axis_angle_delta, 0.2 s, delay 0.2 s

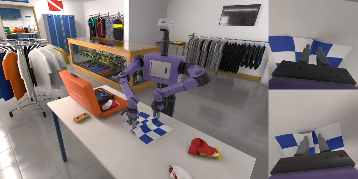R 577 -3 59, 0 0 -100, -30 -95 0, 34. L 355 99 47, 0 0 -100, 29 96 0, 26. Base. Camera 1374 487 776, -78 -47 -41, -52 85 2

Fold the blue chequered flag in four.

right position: -1.8 -2.9 -0.4; rotation: 0.21 0.92 0.33 0.2; gripper: 2.6
left position: 7.0 2.1 2.0; rotation: 0.65 0.76 0.01 0.1; gripper: 2.2
base: 0.0 0.0 0.0
